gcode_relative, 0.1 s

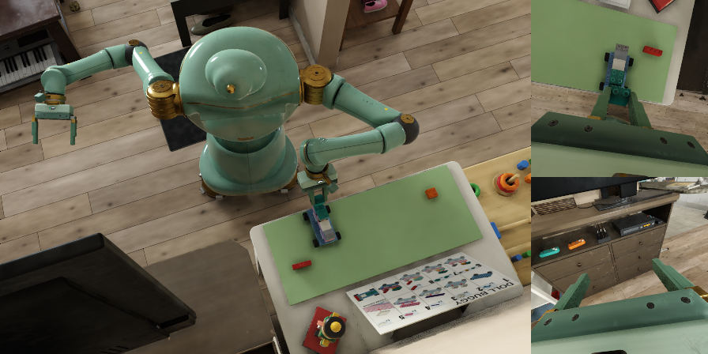R 182 -641 155, 93 -12 -36, -9 -99 10, 110. L 488 209 184, 37 8 -92, 19 -98 0, 31. Base. Camera 937 5 1635, -35 3 -94, 11 99 -1

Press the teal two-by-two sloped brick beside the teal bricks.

T2 G91 G1 X-0.1 Y0.8 Z-12.3 A0.1 B0.0 C0.2 S0.1
